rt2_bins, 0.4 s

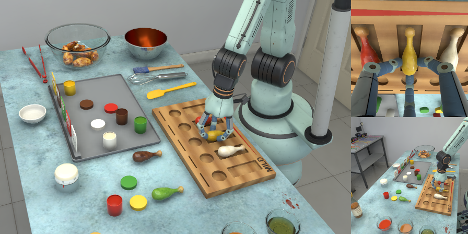R 251 126 40, 8 0 -100, 49 87 4, 32, tips 0 -24 146, 21 12 146, -20 12 146. Base. Camera 822 978 871, -36 -71 -61, -91 41 7

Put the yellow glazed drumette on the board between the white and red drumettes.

0 128 128 128 128 128 128 173 128 121 129 133 131 129 123 131 129 128 128 128
